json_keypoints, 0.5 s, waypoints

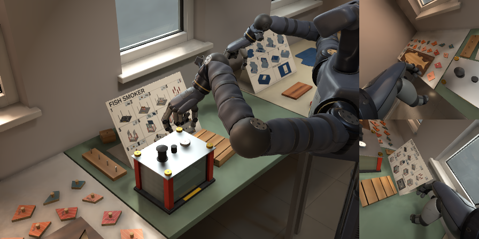R 440 -381 333, 0 0 -100, 99 17 0, 56, tips 14 11 124, 24 82 126, 6 82 125, -10 40 66, -22 39 59. L 520 217 388, 0 0 -100, -84 -54 0, 60, tips 15 -10 124, 23 -84 125, 6 -85 125, -10 -40 66, -21 -39 59. Base. Camera 245 1235 1062, 23 -82 -53, -97 -26 -1
{"right": {"points": [439.2, -380.9, 452.6, 402.2, -387.4, 332.4, 477.2, -374.3, 332.7], "thumb": [14.5, 11.1, 124.3], "index": [24.2, 82.5, 125.6], "middle": [5.9, 82.1, 125.2], "ring": [-10.0, 40.2, 66.1], "little": [-21.6, 38.6, 59.3]}, "left": {"points": [520.2, 217.3, 507.7, 486.5, 195.8, 387.8, 553.9, 238.4, 387.7], "thumb": [14.5, -9.6, 124.3], "index": [23.5, -84.1, 125.4], "middle": [6.2, -84.5, 125.0], "ring": [-9.7, -39.9, 65.8], "little": [-21.2, -39.2, 59.3]}, "base": [0.0, 0.0, 0.000]}

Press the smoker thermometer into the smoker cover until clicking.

{"done": true}
